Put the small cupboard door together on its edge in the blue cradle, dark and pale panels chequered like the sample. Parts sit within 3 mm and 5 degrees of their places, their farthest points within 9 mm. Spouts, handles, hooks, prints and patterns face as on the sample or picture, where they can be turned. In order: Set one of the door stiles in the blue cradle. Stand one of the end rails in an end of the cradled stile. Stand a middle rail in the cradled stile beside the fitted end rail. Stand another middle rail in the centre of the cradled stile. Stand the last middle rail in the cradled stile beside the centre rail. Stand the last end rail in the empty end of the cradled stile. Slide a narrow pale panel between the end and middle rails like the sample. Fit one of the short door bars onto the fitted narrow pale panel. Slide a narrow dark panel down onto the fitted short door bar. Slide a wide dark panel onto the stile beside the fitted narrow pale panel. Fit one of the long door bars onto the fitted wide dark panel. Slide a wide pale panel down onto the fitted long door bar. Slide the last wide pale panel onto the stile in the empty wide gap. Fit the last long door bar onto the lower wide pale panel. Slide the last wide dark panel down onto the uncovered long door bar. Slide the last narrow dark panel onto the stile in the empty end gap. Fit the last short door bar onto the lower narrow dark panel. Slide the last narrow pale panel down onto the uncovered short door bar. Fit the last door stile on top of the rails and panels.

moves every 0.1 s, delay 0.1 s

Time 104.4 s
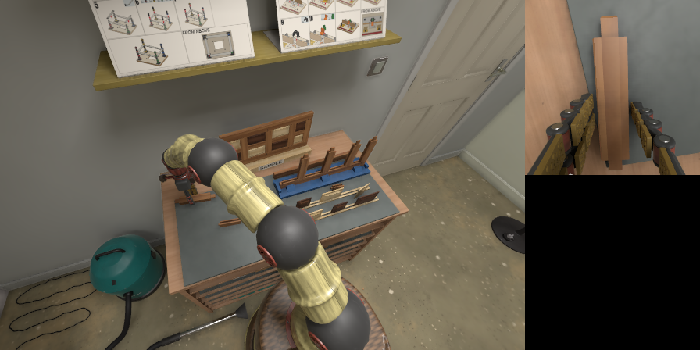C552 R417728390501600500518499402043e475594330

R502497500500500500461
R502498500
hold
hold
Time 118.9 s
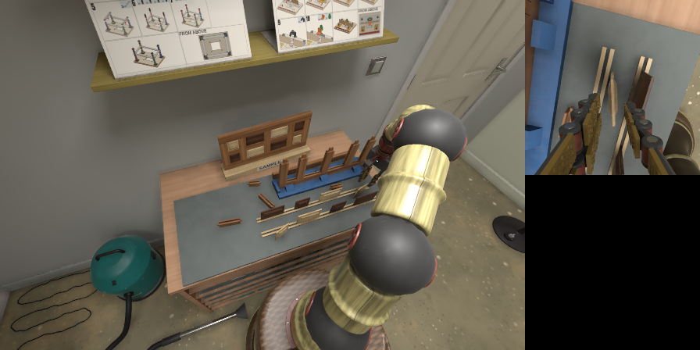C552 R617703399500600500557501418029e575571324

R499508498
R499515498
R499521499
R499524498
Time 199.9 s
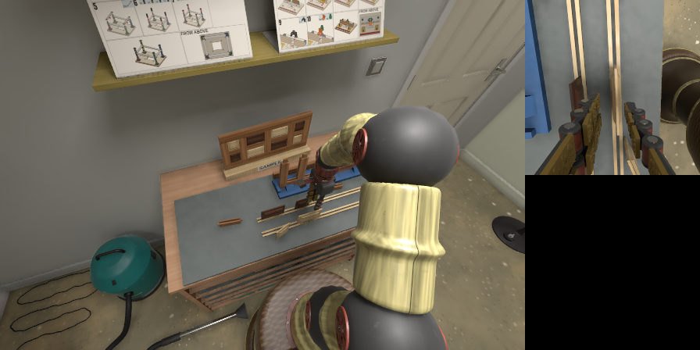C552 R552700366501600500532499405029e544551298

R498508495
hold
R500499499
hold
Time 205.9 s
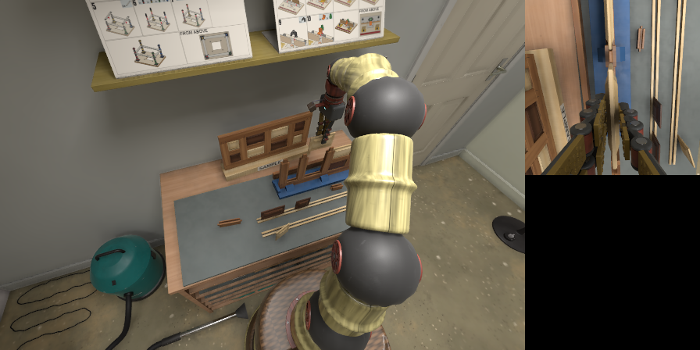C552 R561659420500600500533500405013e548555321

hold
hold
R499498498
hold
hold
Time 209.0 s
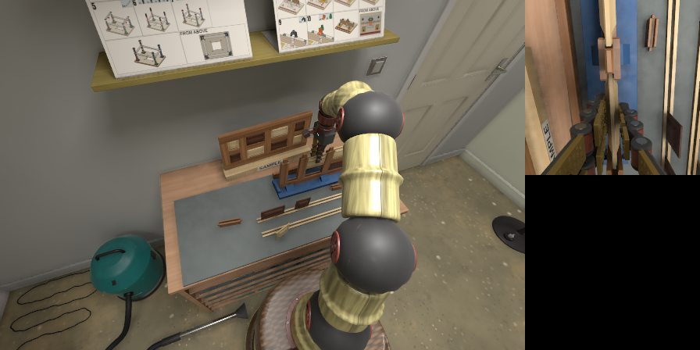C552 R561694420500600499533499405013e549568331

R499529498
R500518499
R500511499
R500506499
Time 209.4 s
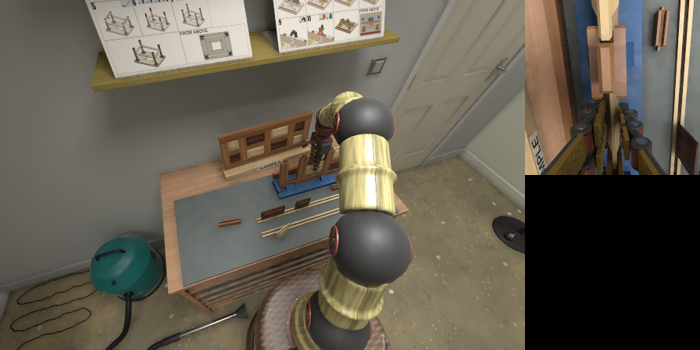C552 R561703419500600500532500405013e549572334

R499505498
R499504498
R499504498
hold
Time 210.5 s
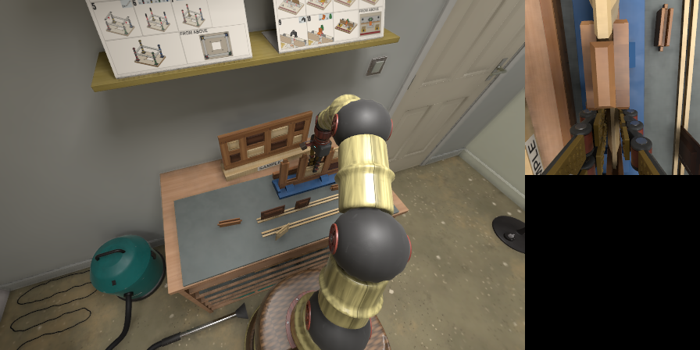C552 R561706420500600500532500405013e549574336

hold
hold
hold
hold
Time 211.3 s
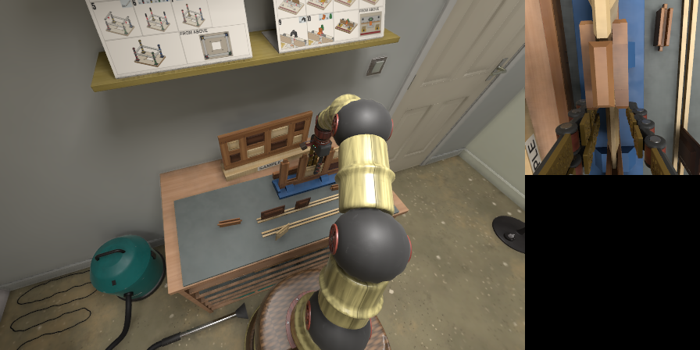C552 R561705419500600500532500405033e549573335

R499466498
R499453498e497486488
R499445497
R497440496
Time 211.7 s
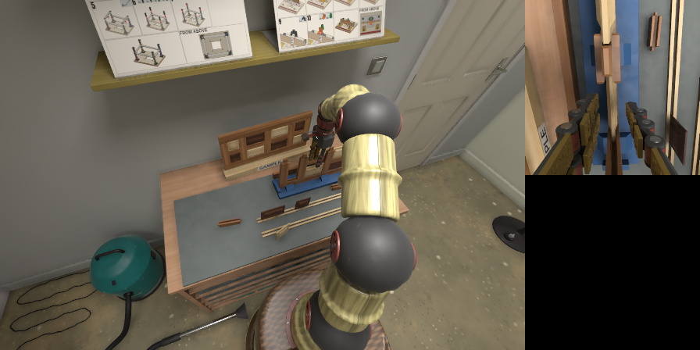C552 R560690419500600500533500405033e549567330

R494440492
R488448485499501500500
R481457478
R474472469499501500500
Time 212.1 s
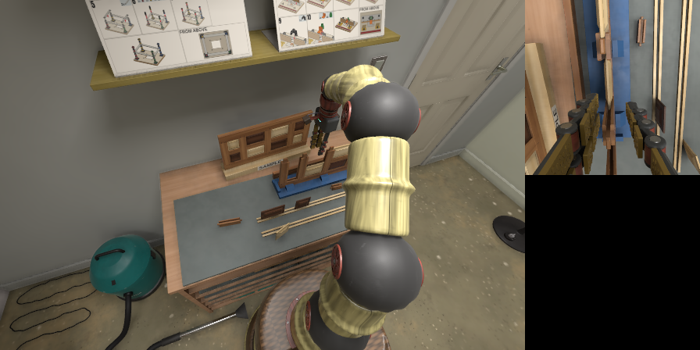C552 R557668415500600500532500405033e547557321

R468485463500502500500
R463500457
R461510456499502500500
R460519455
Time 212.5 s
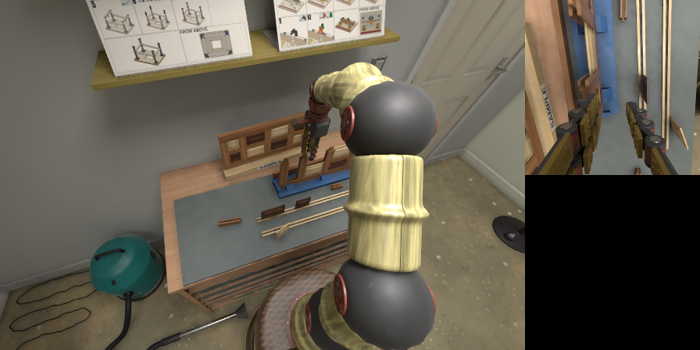C552 R544664400501600501530500405033e542549307

R459522457499502501500
R457524460
R456525462500502501500
R454526465
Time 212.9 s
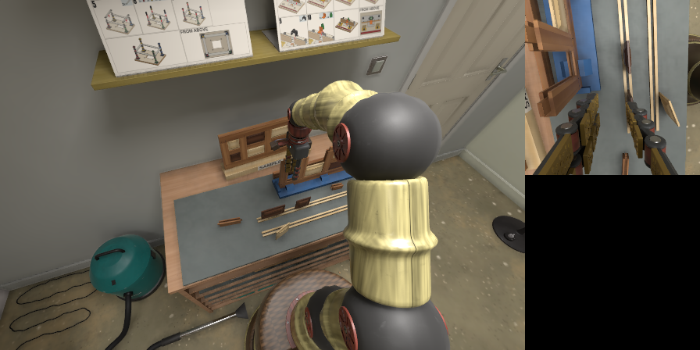C552 R525675382501600500527500404033e535546296

R452527468
R450528472499502501500
R449527476
R448527479500502501500
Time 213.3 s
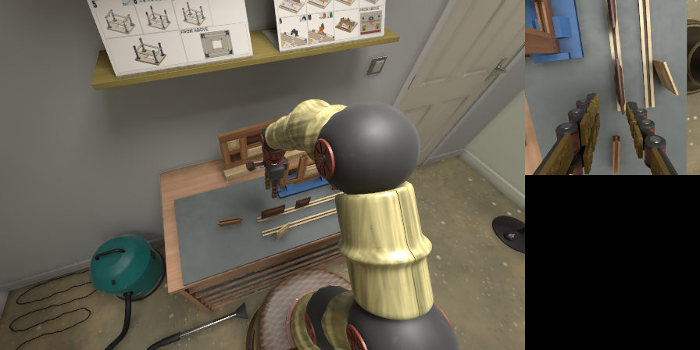C552 R507685371502600500525499403033e531548294

R447527482
R446529484500502501500
R446530487
R450531490500502502500
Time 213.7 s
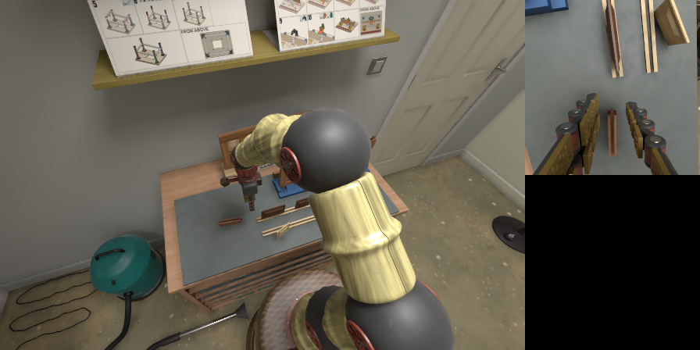C552 R485697364502600500523499403033e521552298

R455531491
R464528492500501502500
R472523494
R483516497500501502500
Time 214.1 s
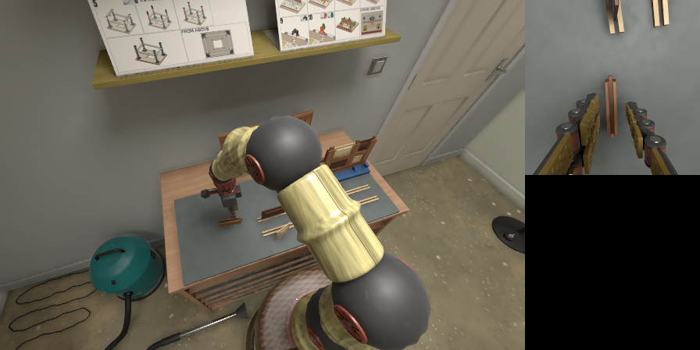C552 R469710360502600500521499402033e509560304

R491511498
hold
R500501499
hold
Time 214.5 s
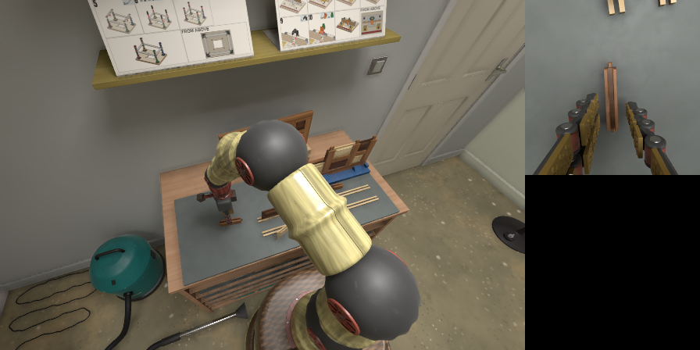C552 R465714359501600499521499402033e505563306

hold
R501498500
hold
R503498501
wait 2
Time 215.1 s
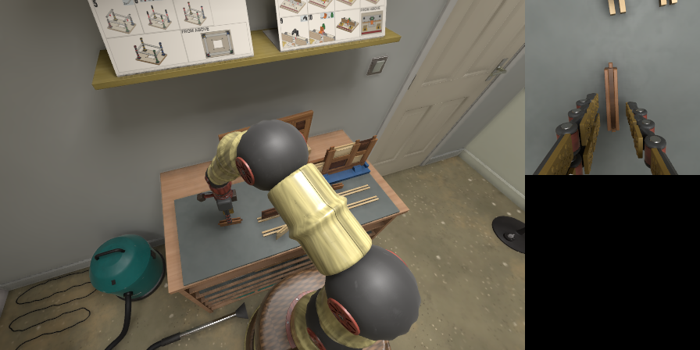C552 R465714360501600499521499402033e505563307

hold
R501501499e494500507
R501506499e492503510
R501512500e492508511
R502519499e492514511
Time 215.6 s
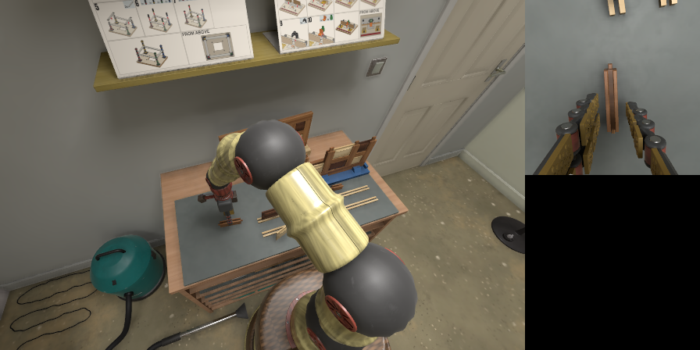C552 R465717360501600500521499402033e504565308

R501519500
R501518500
R501514499
R501509499
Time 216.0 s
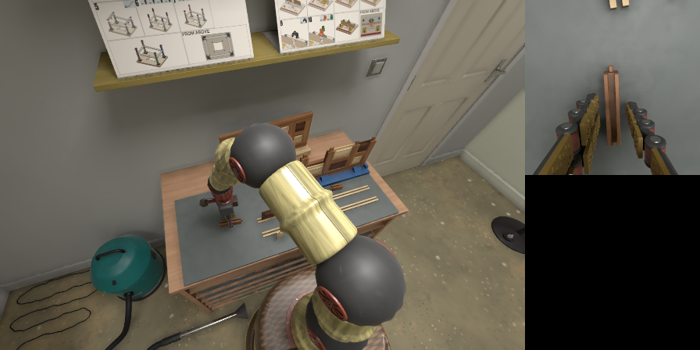C552 R465725360501600499521499402033e501570312

R501503499
R501500499
hold
hold
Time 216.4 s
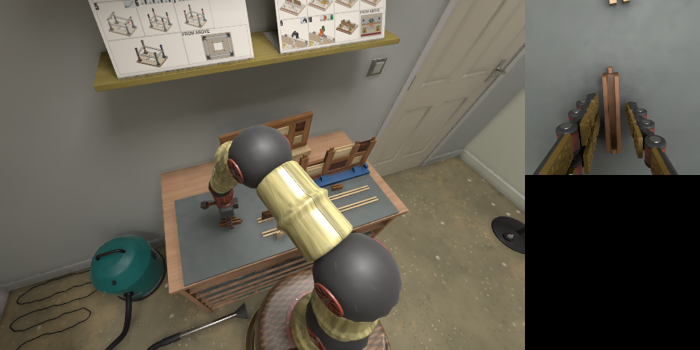C552 R465728359501600499521499402033e500571313

hold
R501498500500500500476
hold
hold
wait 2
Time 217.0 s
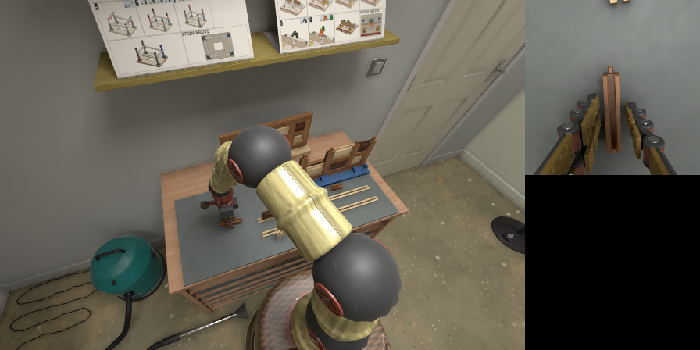C552 R465728360501600499521499402028e500571313

hold
hold
hold
hold
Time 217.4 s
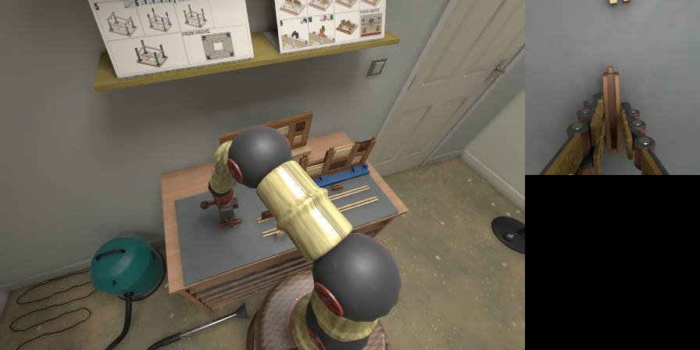C552 R465728360501600499521499402018e500571313

hold
R502495499
R503489500
R505483501
R512475502
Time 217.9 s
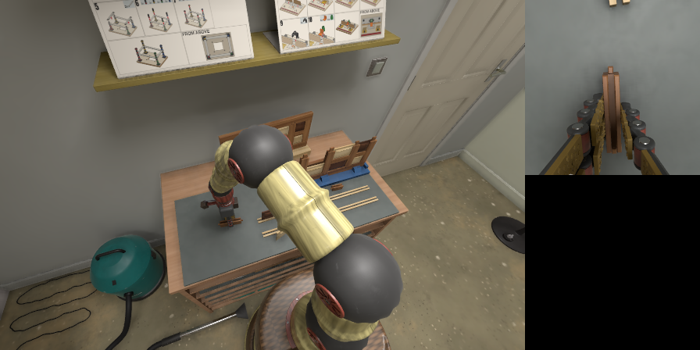C552 R465726359501600499521499402018e501570312

R520468503500499499500
R529460505
R538458507500498499500
R547458509500498499500
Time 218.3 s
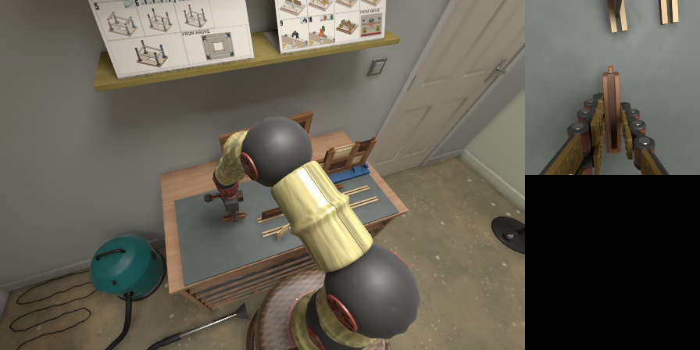C552 R472714361501600500522500402018e509562307

R553461511
R556464513500499498500
R557466516500498498500
R557468519500498498500
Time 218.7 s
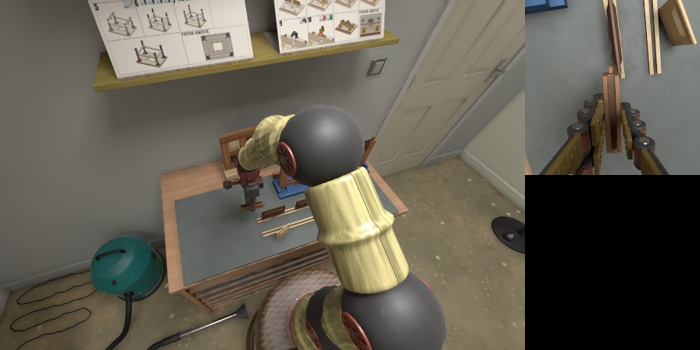C552 R492698366501600500524500403018e522552301

R557469522500498498500
R555469526
R553469530500498498500
R551470534500498497500
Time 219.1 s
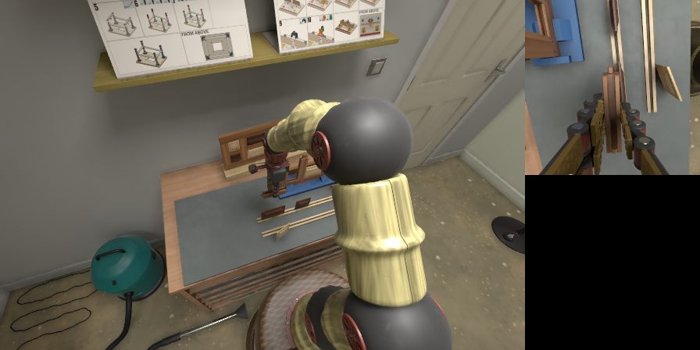C552 R514686375501600501526500404017e531547298

R549470537
R547471540501499498500
R546472542501498498500
R544475544
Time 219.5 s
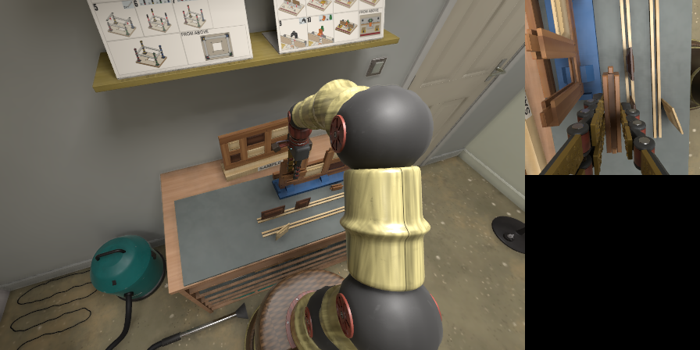C552 R534674390503600501528500404017e537547302

R542479545501498499500
R539487543501498499500
R535494539
R529501532501499498500
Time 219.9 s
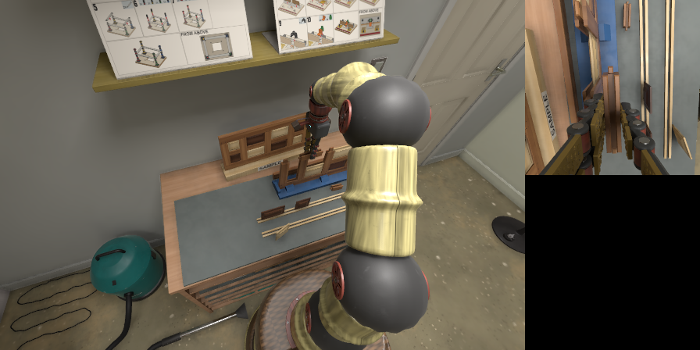C552 R552666410504600501531500405017e544552316

R521505524
R512507514501499499500
R506507507
hold
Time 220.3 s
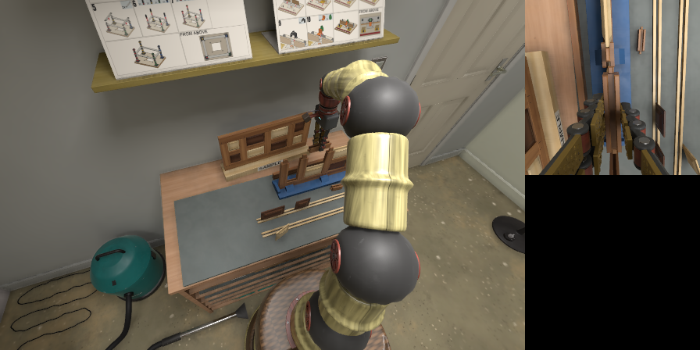C552 R560668419505600501532500405017e546556322

hold
hold
hold
hold
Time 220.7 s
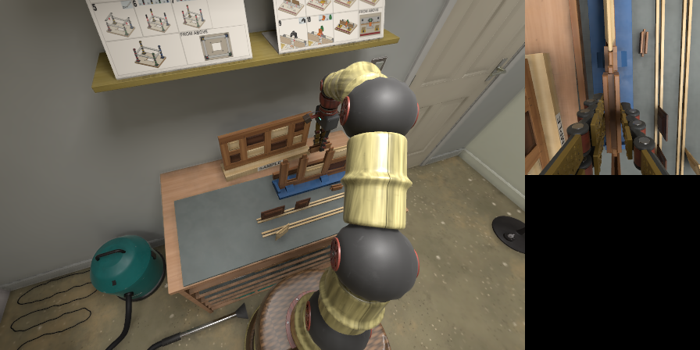C552 R561669420505600502533500405017e547556323

hold
R499499498
R498499497
hold
hold
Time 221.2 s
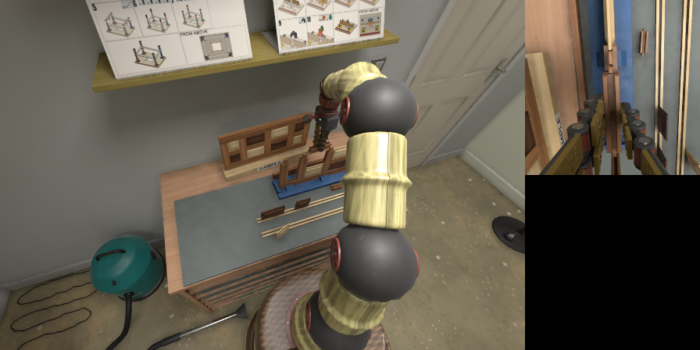C552 R560670420505600502533500405017e546556323

R499498499
hold
R499500499
R499503498
R499506498499500500500
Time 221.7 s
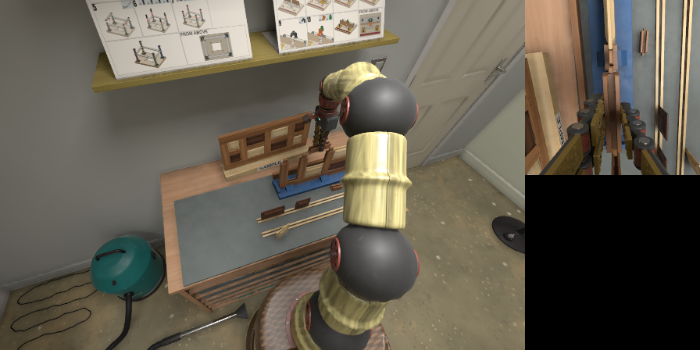C552 R560670420505600502533500405017e546556323

R500508498
R500508499
R500508499
R500506498
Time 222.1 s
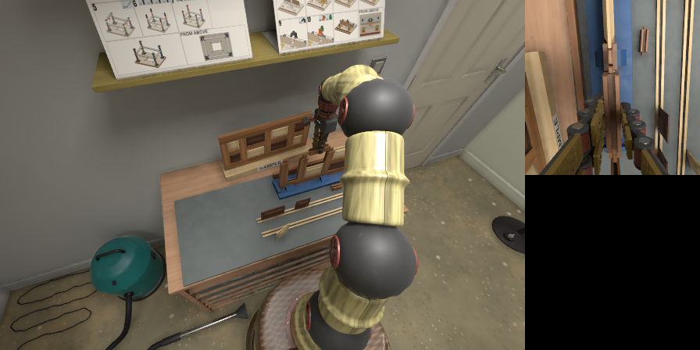C552 R560674420505600501533499405017e547558325

R499504498
R499502498
R498501498
R498501498
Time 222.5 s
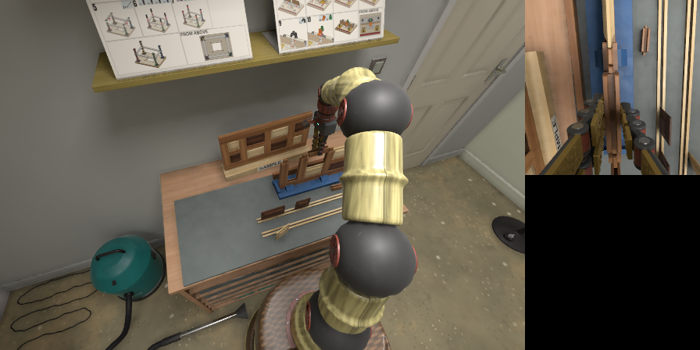C552 R560676420505600501533499405017e547559326

R498501498
R498502498
R499504498
R499505498
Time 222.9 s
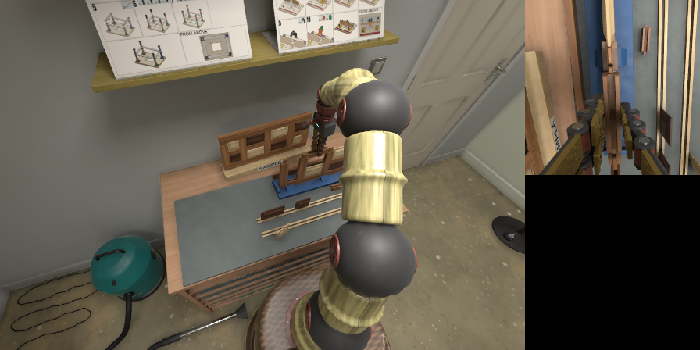C552 R560677419505600501533499405017e546559326

hold
hold
hold
hold
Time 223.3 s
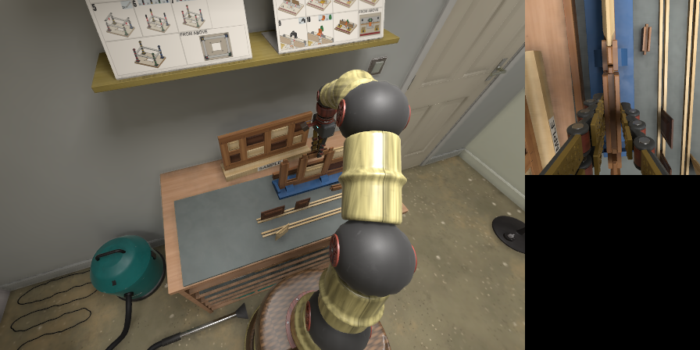C552 R560679419505600501533499405017e546560326

R499502499500500501500
R500506499
R500510499499500502500
R500511499
R500516499500500501500
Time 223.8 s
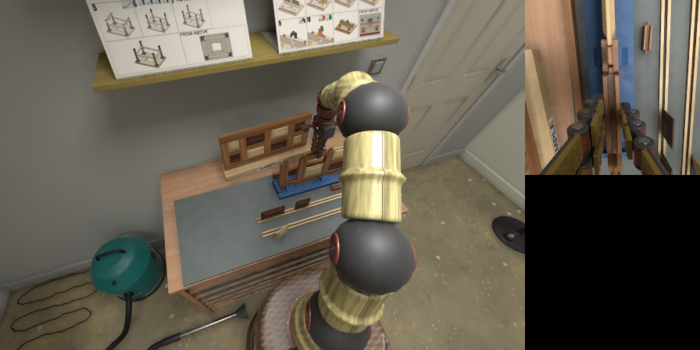C552 R560681420504600500533499406017e547561328

R500521499500500501500
R500526498500500502500
R500526498500500502500
R500520498
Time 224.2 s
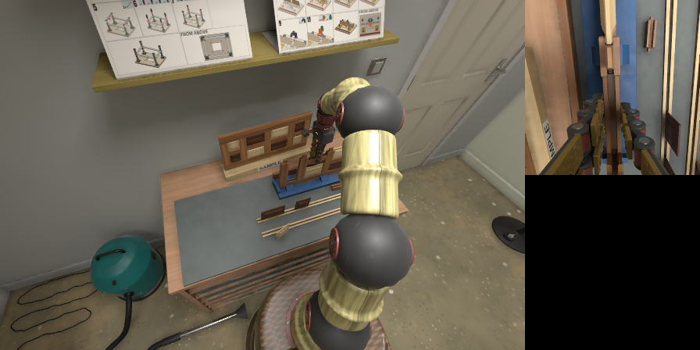C552 R560691420501600499533499405017e549566332

R500513498500500501500
R499508499
R499506499
R500506499
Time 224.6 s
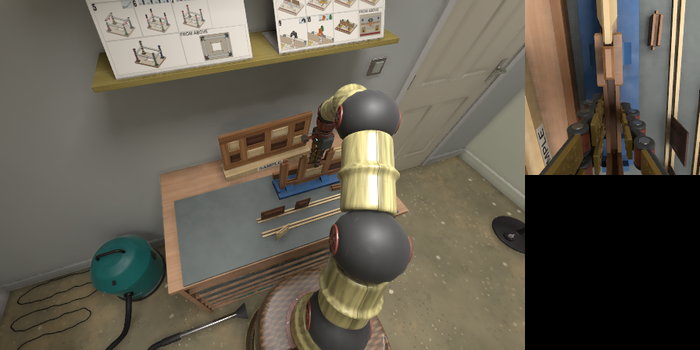C552 R560697419500600499533499405017e549568333

R500506498
Re499510504
hold
hold
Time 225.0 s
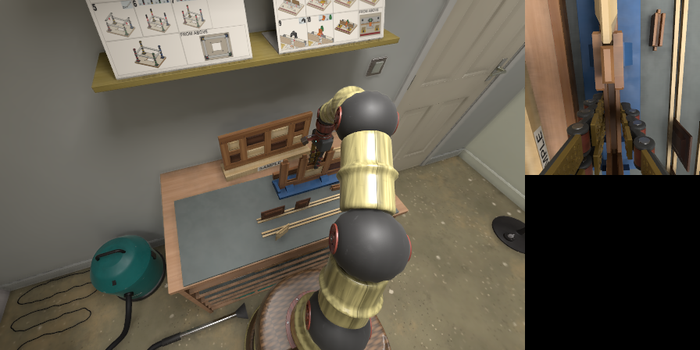C552 R561699420500600500533500405017e549569334

hold
R499500499499500500514
hold
hold
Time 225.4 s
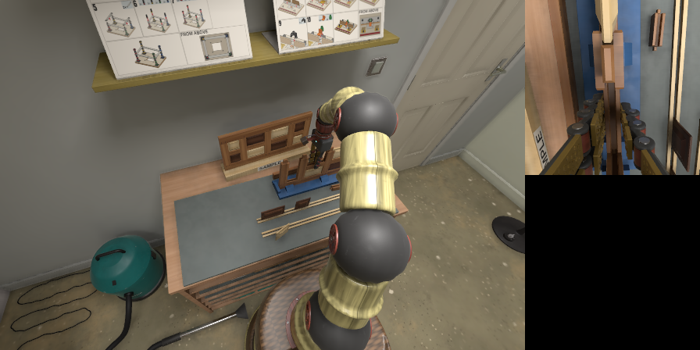C552 R561699420500600499533499405017e549570334

hold
hold
hold
R500495498
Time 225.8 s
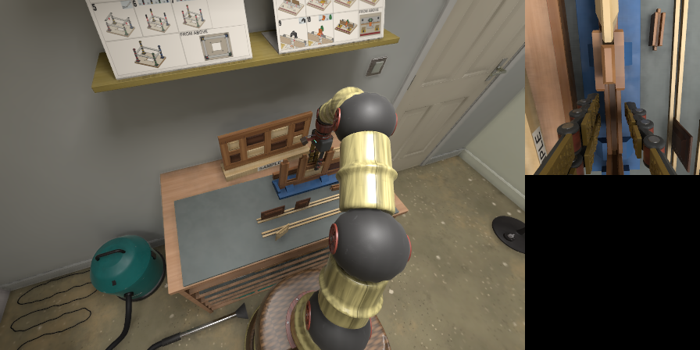C552 R560699420500600499533499405032e549570334

R500490498
R500482498
R499472499
R499461499
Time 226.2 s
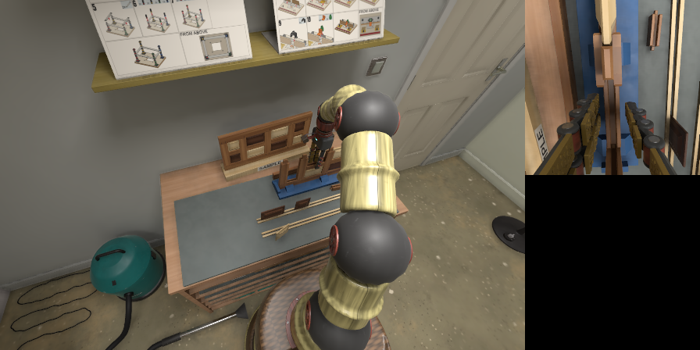C552 R561695419500600499533499405032e549568333

R498451497
R495447493
R489448488
R482458481500500500500
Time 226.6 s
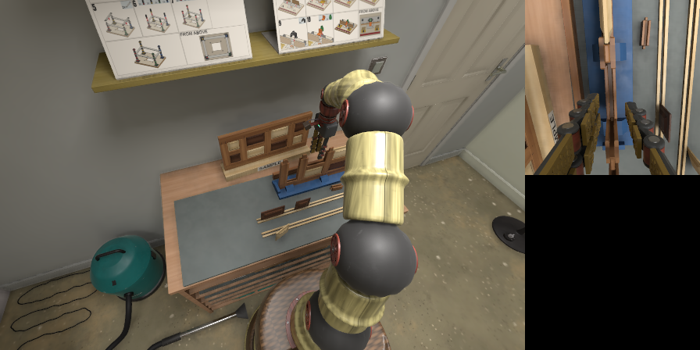C552 R559676418500600499533499406032e548560326

R475470474
R469485467
R464500462
R461512459
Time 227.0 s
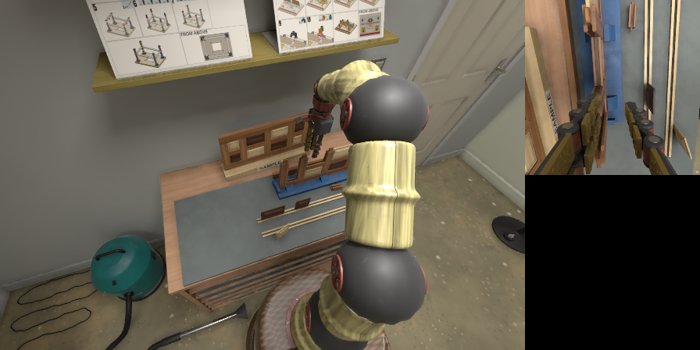C552 R549666407500600500533500406032e543551314

R460520458
R461525459500500500500
R463528460
R464531461
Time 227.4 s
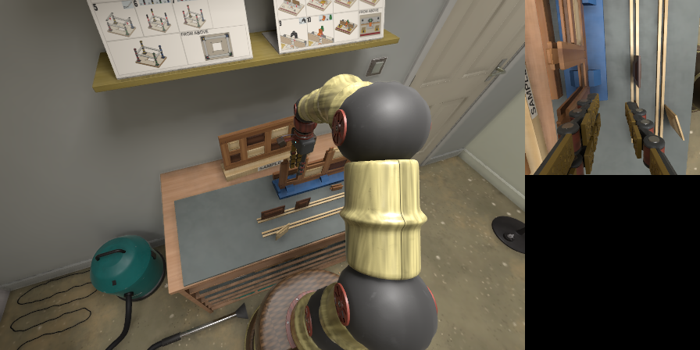C552 R533675391501600500533499405032e538547304

R465533463
R467536466500500501500
R471537469
R477535474
